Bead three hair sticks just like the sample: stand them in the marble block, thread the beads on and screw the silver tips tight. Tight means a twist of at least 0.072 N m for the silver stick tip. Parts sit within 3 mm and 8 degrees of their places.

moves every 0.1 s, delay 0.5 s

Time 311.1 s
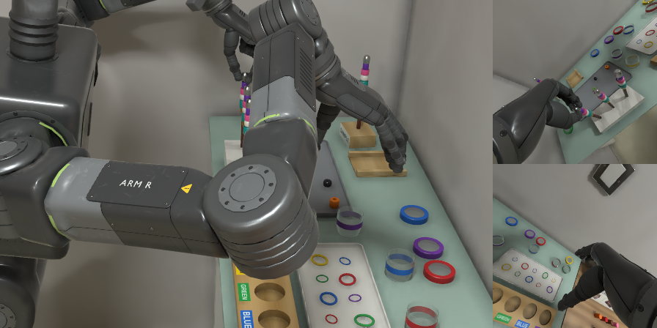C529 R541635498500600500600500508096t515488623i521606624m504606625r487607622l472604602e509612420 L505659621499600501404499528005t515463624i524444626m506443625r490458557l478458551e414639649

Lt500501500i500499500m500499500
L499499499500493500500t500501500m500499500
L499499499500478500500t500502500i499499500m500498500e486513498
L498499499500462500500t500502500i500498500m500498500
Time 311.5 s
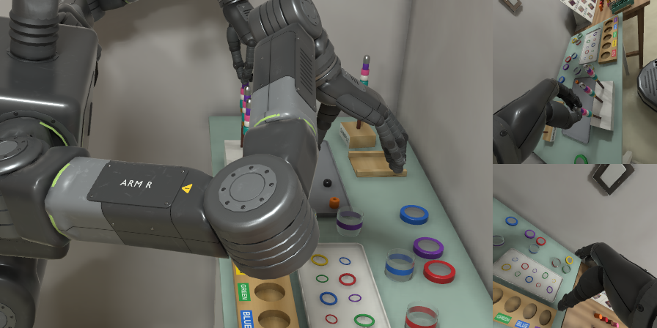C529 R541636498500600500600500508096t515488623i521606624m504606625r487607622l472604602e509612420 L505659622500600500445500584005t514463624i524444626m506443625r490458556l478458551e422631651

L498498498501449500500t500505500i500494500m500495500r500501501l500500501e475526495
L498498498501443500500m500495501r500500503l500502504
L499498497500441499500m500497501r500501504l500501503
L499498498500443500500r500501507l501502505
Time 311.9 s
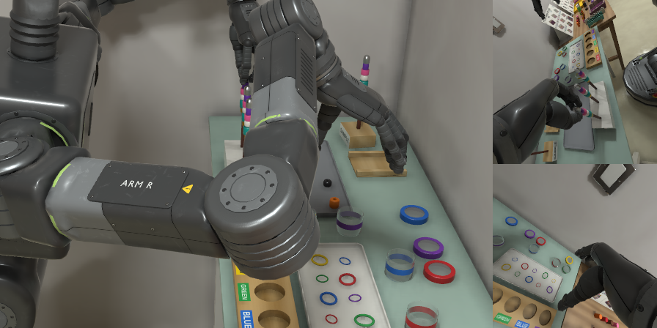C529 R541636498500600500600500508096t515488623i521606624m504606625r487607622l472604602e509612420 L505659622501600500454500589008t515465625i524442626m506441625r490458556l478458551e423631651

L500498498500443500500l500500503e509493502
L501498498500443500500r500501505l500500503
L501499498500442499500r500500502
L501499498500442500500r500500501l501500501
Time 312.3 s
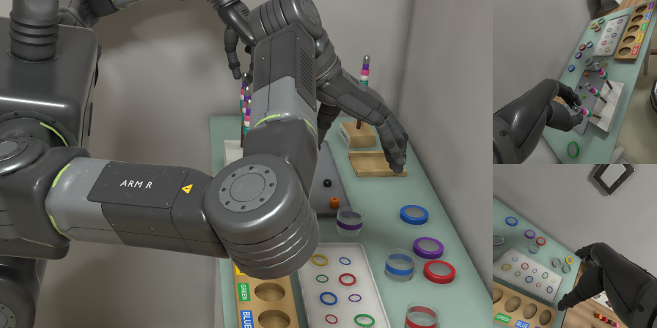C529 R541635498500600500600500508096t515488623i521606624m504606625r487607622l472604602e509612420 L505659622500600501407500537018t514470625i524437626m506436625r490458558l478459553e413640649

L501499498500442501500t501499500i500503500m500502500r500500501l501501502
L501498498501447501500t501494500i500507500m500506500
L500499498501457501500e544468493
L499499498501473501500t500494499i500507499m500506499
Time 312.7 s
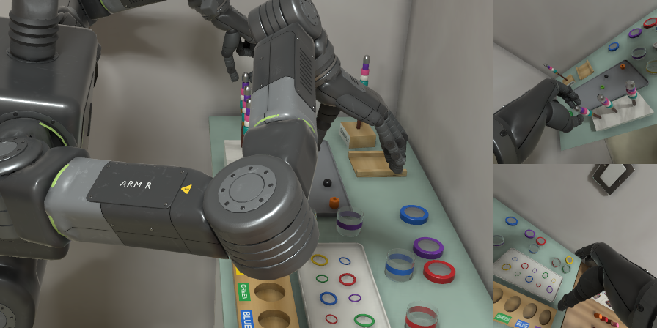C529 R541636498500600500600500508096t515488623i521606624m504606625r487607622l472604602e509612420 L505658621500600500408500461019t514470625i524436626m506436626r490460565l478460557e420634651

L498498499500487501500t500495499i500507499m500506499
Lt500498499i499502499m500501499
L499499500t501494498i499503499m500502499r500500499l500500499
Lt501489496i498504498m500503498r500500497l500500497
